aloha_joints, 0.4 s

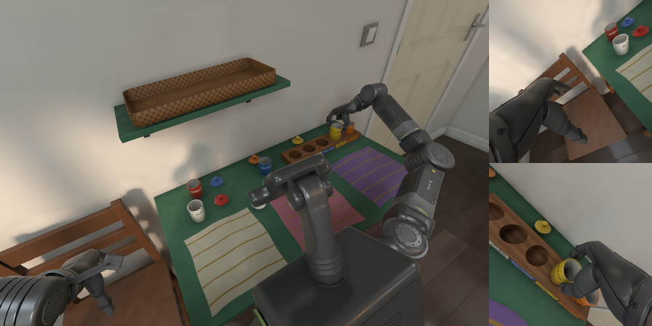R joints 127 72 -77 67 94 -78 -16, 623 -547 829, 0 0 -100, 98 18 0, 47, tips 15 17 124, 24 78 125, 6 79 125, -10 42 56, -22 42 51. L joints 151 93 -68 121 101 -108 30, 384 411 924, 0 0 -100, -100 0 0, 96, tips 15 12 123, 21 -106 124, 4 -106 125, -13 -107 122, -28 -104 102. Torso joints 42. Base. Camera 46 190 1416, 69 -30 -66, -48 -87 -10
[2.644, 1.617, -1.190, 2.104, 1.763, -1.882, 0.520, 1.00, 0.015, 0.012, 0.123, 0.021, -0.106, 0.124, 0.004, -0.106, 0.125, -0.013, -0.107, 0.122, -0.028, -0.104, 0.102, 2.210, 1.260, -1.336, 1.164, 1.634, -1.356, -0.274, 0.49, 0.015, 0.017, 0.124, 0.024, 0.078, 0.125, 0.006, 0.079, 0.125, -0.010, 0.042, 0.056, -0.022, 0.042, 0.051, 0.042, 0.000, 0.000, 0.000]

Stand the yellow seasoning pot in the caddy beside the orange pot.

[2.643, 1.617, -1.191, 2.104, 1.763, -1.882, 0.519, 1.00, 0.015, 0.012, 0.123, 0.021, -0.106, 0.124, 0.004, -0.106, 0.125, -0.013, -0.107, 0.122, -0.028, -0.104, 0.102, 2.183, 1.273, -1.337, 1.184, 1.639, -1.327, -0.270, 0.33, 0.017, 0.034, 0.121, 0.023, 0.068, 0.124, 0.006, 0.072, 0.124, -0.011, 0.042, 0.057, -0.021, 0.041, 0.052, 0.042, 0.000, 0.000, 0.000]
